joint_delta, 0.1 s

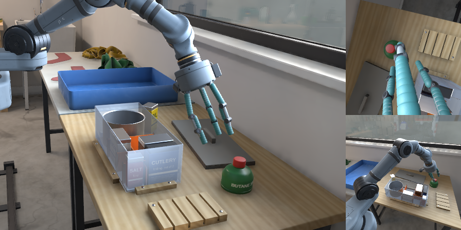R joints 4 31 49 74 -29 36 1, 669 -393 167, 27 -40 -87, -55 -81 20, 70. Torso joints 782. Base. Camera 166 -1205 554, 39 86 -34, 92 -39 5

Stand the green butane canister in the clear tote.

R600377579365557539337500 B500500500
